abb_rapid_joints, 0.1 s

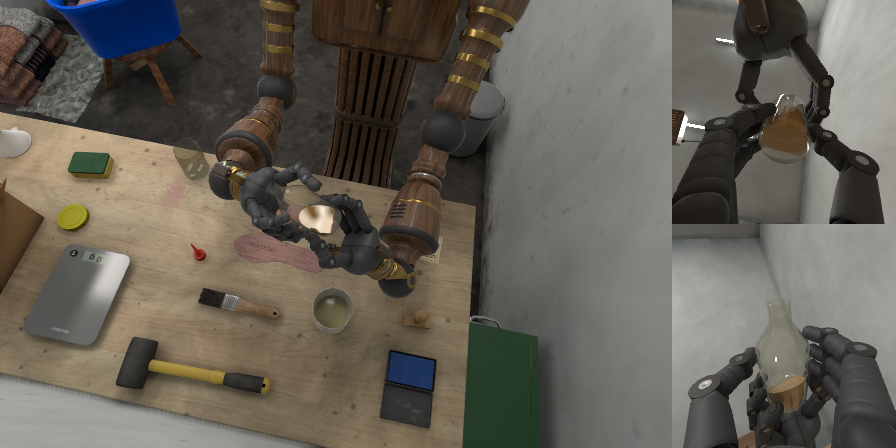R joints 22 -1 89 116 -56 24, 653 -57 401, 37 74 56, 93 -27 -27, 53, tips 0 -37 145, 23 29 147, 0 33 147, -23 33 147. L joints 42 -9 43 -51 93 -3, 649 -25 361, -7 -69 72, 99 -11 0, 50, tips 0 36 144, 23 -17 146, 0 -32 147, -23 -27 147. Torso joints 879. Camera 916 28 936, -42 -4 -91, -20 98 4
T_ROB_R: MoveAbsJ [22.4,-1.2,89.5,116.4,-56.1,23.6], vmax, fine, tool0;
T_ROB_R: g_MoveTo 53.1;
T_ROB_R: Set_thumb [0.0,-37.5,145.0];
T_ROB_R: Set_index [23.0,29.4,146.7];
T_ROB_R: Set_middle [0.0,33.3,146.8];
T_ROB_R: Set_ring [-23.0,33.1,147.3];
T_ROB_L: MoveAbsJ [42.0,-9.3,43.4,-50.7,92.7,-3.0], vmax, fine, tool0;
T_ROB_L: g_MoveTo 49.6;
T_ROB_L: Set_thumb [0.0,35.5,144.4];
T_ROB_L: Set_index [23.0,-17.5,146.5];
T_ROB_L: Set_middle [0.0,-31.8,146.5];
T_ROB_L: Set_ring [-23.0,-26.6,146.5];
Set_torso [879.0];

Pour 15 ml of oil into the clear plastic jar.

T_ROB_R: MoveAbsJ [22.8,-1.5,88.8,116.2,-56.7,23.7], vmax, fine, tool0;
T_ROB_R: g_MoveTo 51.9;
T_ROB_R: Set_thumb [0.0,-37.1,144.8];
T_ROB_R: Set_index [23.0,28.4,146.7];
T_ROB_R: Set_middle [0.0,32.9,146.7];
T_ROB_R: Set_ring [-23.0,31.1,146.3];
T_ROB_L: MoveAbsJ [42.5,-9.1,42.6,-50.5,92.9,-3.2], vmax, fine, tool0;
T_ROB_L: g_MoveTo 35.1;
T_ROB_L: Set_thumb [0.0,16.7,140.1];
T_ROB_L: Set_index [23.0,-9.2,144.1];
T_ROB_L: Set_middle [0.0,-22.2,144.5];
T_ROB_L: Set_ring [-23.0,-13.3,143.3];
